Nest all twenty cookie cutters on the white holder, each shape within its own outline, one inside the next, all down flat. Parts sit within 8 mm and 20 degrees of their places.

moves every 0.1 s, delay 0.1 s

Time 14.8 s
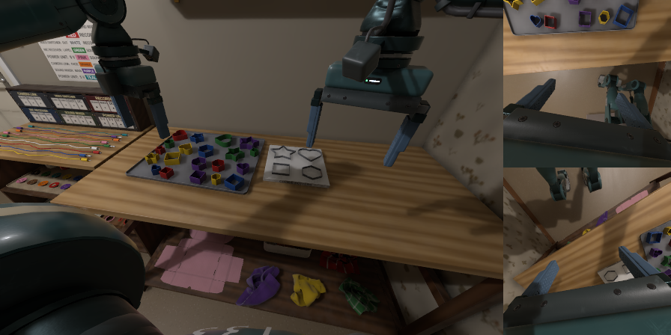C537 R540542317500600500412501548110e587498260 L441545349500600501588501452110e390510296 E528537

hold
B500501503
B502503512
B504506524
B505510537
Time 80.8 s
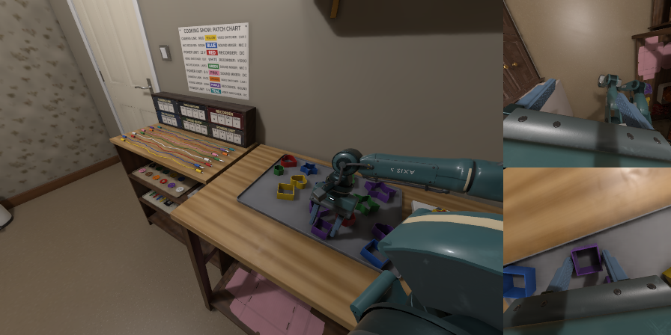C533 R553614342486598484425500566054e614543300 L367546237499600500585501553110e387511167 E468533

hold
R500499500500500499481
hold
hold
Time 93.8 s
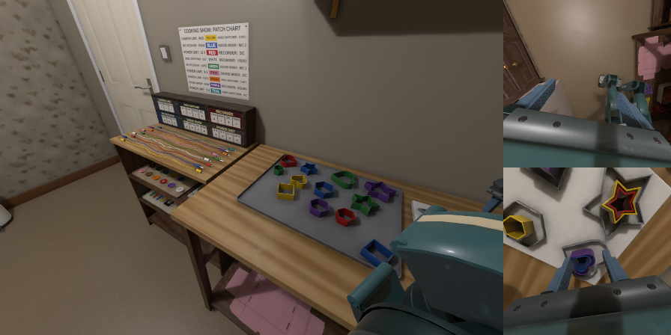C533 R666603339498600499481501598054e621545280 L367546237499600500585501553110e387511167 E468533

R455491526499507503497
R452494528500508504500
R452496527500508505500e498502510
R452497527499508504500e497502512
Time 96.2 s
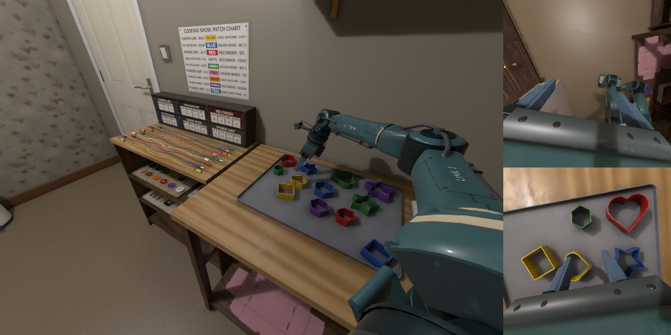C533 R543603412471594516552501585051e582544332 L367546237499600500585501553110e387511167 E468533

R464505522503507503500
R473504517502506502500
R481503513502505501500
R491502507501503501500
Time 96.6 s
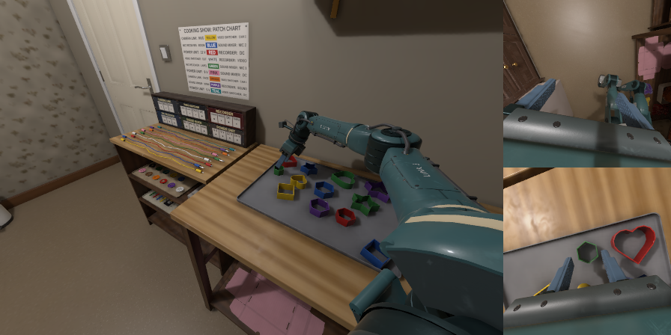C533 R530605420470593522560500580051e571546337 L367546237499600500585501553110e387511167 E468533

R497501502
hold
hold
R501507500
R501514500501499499500
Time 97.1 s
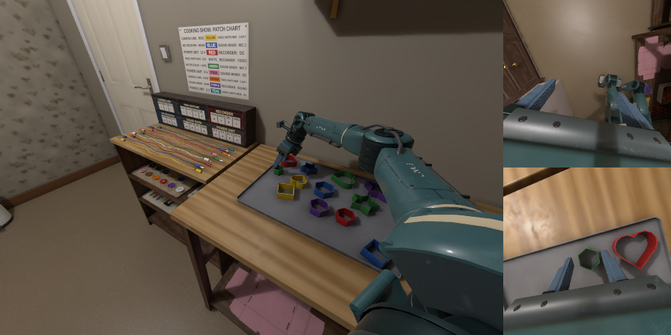C533 R530606421470593522561501579051e570547337 L367546237499600500585501553110e387511167 E468533

R501518500
R500518500
R500514500
R500507500
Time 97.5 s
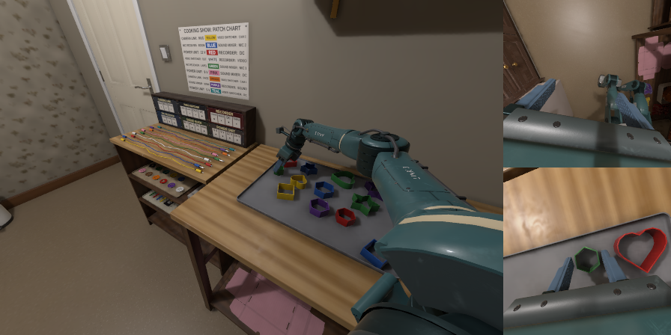C533 R530613420470593523560500580051e569550337 L367546237499600500585501553110e387511167 E468533

hold
hold
hold
R500500500500500500482
hold
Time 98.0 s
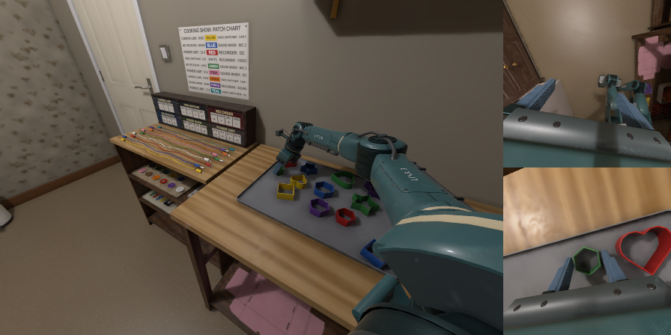C533 R530614420470593523560500580051e569550337 L367546237499600500585501553110e387511167 E468533

hold
hold
hold
hold
R500500500500500500490
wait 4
R500490500
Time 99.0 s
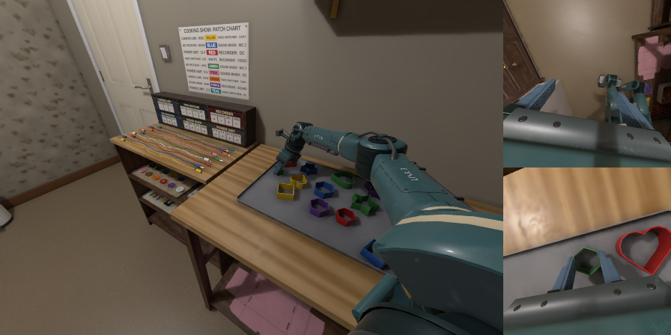C533 R530614420470593523560500580041e569550337 L367546237499600500585501553110e387511167 E468533

R502479499
R509472493
R516470486
R527476476499498500500
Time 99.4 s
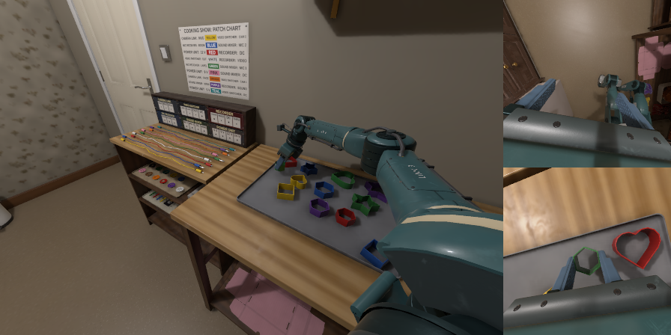C533 R532605418470593523560499580041e577545335 L367546237499600500585501553110e387511167 E468533

R535485469499497500500
R539491466499496501500
R539493464499495501500
R539495464499494500500
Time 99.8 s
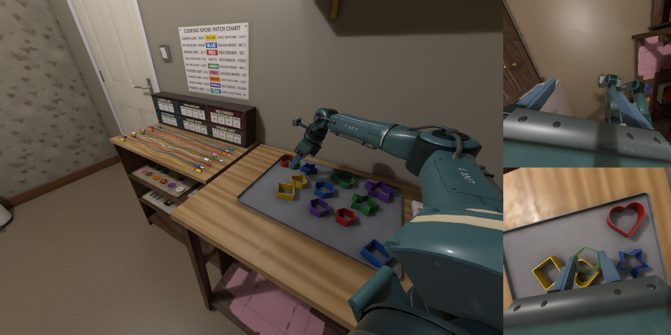C533 R549598403469593521556500583041e596543322 L367546237499600500585501553110e387511167 E468533

R540496464499494500500
R540497464499494500500
R540498464500494500500
R540498465500493500500
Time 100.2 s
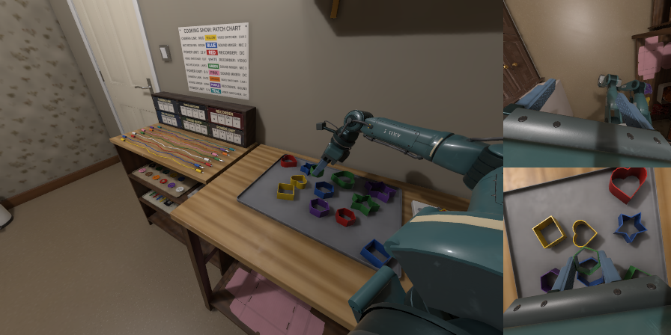C533 R565596389468593519549500587041e610543306 L367546237499600500585501553110e387511167 E468533

R540498465499494501500e521504464 Le500500500
R539499465499494500500e518507463
R539500465500494500500
R540500464499494500500
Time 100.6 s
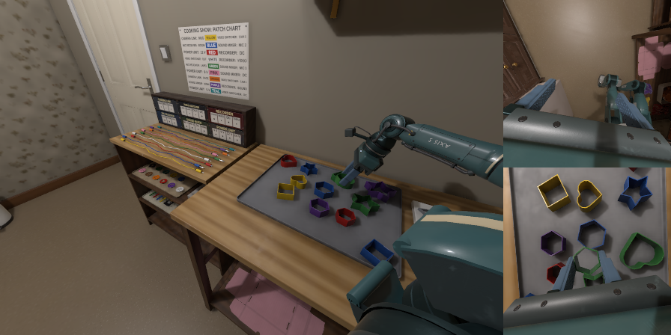C533 R582595374466593516541500591041e618545290 L367546237499600500585501553110e387511167 E468533

R540500464499494500500
R540500465500494500500e508504466
R540500465500495500500e506507468
R539501465499495500500
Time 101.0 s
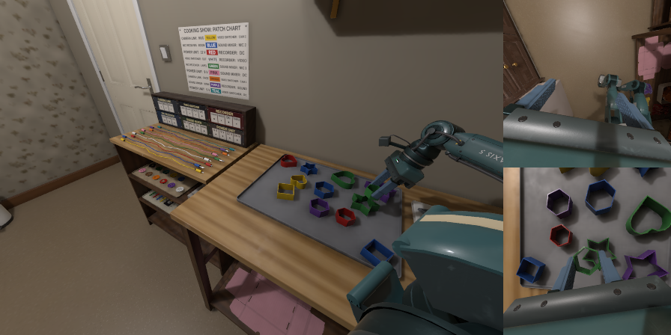C533 R600595358465593513533500595041e622547274 L367546237499600500585501553110e387511167 E468533

R539502464499494500500
R540502464500494500500
R541502465500494500500e500503475
R540502465500495500500e500503480
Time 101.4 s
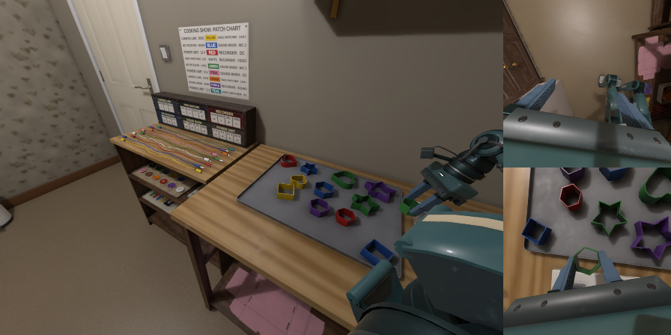C533 R619596340463593509523500597041e623548262 L367546237499600500585501553110e387511167 E468533

R539503465499495499500e499501481
R540503465499494499500
R540504465500494500500
R540506464500494500500
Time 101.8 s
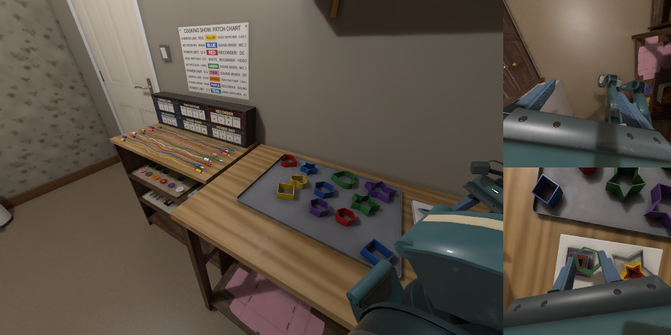C533 R635597327463593505516501599041e622547255 L367546237499600500585501553110e387511167 E468533

R539506465500494499500
R535506468500495499500
R531505473500495499500e500502501
R524505479499495499500
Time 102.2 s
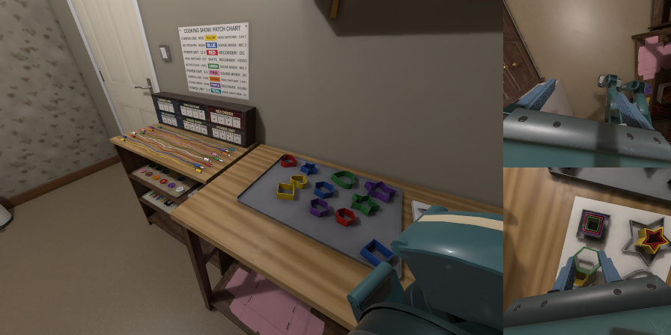C533 R652600310463593503507500600041e622547254 L367546237499600500585501553110e387511167 E468533

R516504486499496500500
R508502493
hold
R500500500500500499500
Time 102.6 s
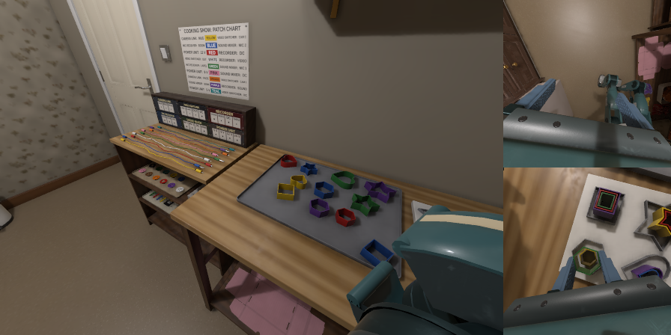C533 R657601306462593500503501600041e622547255 L367546237499600500585501553110e387511167 E468533

hold
hold
R500503500501500501500
R499506500
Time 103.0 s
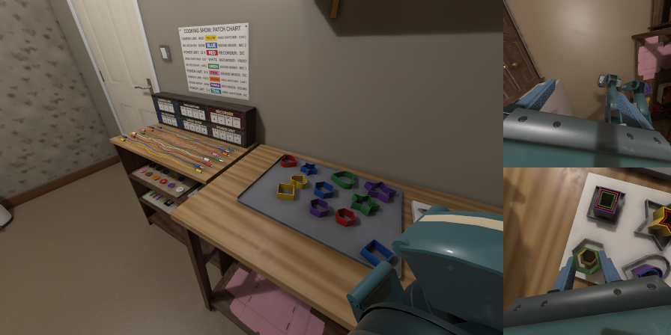C533 R657601307463593501503501600041e622547255 L367546237499600500585501553110e387511167 E468533

R499509500
R499511500
R500515500
R500518500
